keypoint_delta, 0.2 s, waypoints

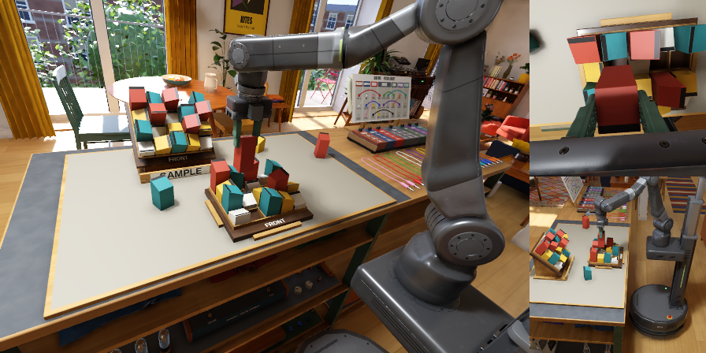R -13 289 654, 0 100 0, 87 0 50, 44. Base. Camera 515, 7 51 85, 99 -14 0

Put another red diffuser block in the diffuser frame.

R501507499508500507490500496 B500500500
